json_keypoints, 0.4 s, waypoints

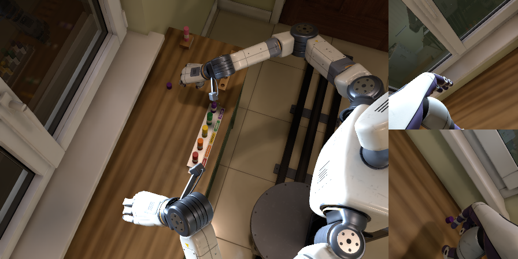R 633 -241 857, 8 -19 -98, 97 22 4, 22, tips 15 21 124, 15 72 126, 7 43 74, -10 40 66, -21 39 59. L 539 306 1172, 0 0 -100, -100 0 0, 96, tips 15 12 123, 21 -106 124, 4 -106 125, -13 -107 122, -28 -104 102. Base. Camera 380 467 2144, 13 -38 -92, -94 -33 1
{"right": {"points": [623.4, -218.7, 974.4, 612.7, -245.9, 856.1, 653.6, -236.5, 857.7], "thumb": [14.9, 21.0, 124.4], "index": [14.9, 72.5, 125.8], "middle": [6.7, 43.4, 74.2], "ring": [-9.9, 40.2, 66.2], "little": [-21.2, 39.1, 59.4]}, "left": {"points": [538.7, 306.3, 1291.6, 480.7, 306.4, 1171.6, 596.7, 306.5, 1171.6], "thumb": [15.1, 12.0, 123.1], "index": [21.1, -105.7, 124.2], "middle": [4.0, -106.2, 125.3], "ring": [-12.5, -106.9, 121.5], "little": [-28.1, -104.4, 102.2]}, "base": [0.0, 0.0, 0.000]}

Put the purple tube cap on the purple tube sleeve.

{"right": {"points": [734.2, -257.2, 928.5, 713.0, -257.8, 808.5, 755.3, -257.6, 808.5], "thumb": [15.0, 20.9, 124.4], "index": [14.9, 72.3, 125.8], "middle": [6.6, 43.5, 74.5], "ring": [-10.0, 40.0, 65.9], "little": [-20.8, 38.8, 59.6]}, "left": {"points": [538.9, 306.6, 1291.2, 480.8, 306.5, 1171.2, 596.8, 306.6, 1171.2]}, "base": [0.0, 0.1, 0.000]}
